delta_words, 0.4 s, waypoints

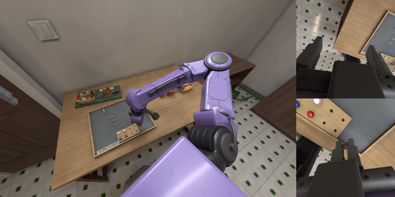R -46 506 262, -1 100 0, 24 0 97, 13. L -533 277 198, 0 100 0, 78 0 63, 94. Base. Head -39 49. Camera 593, 0 75 66, 100 0 0

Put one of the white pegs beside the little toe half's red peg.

R right 99 up 13 away 91 cw 29 tipright 1 close 12 L right 1 tipaway 0 B500500500 E503500
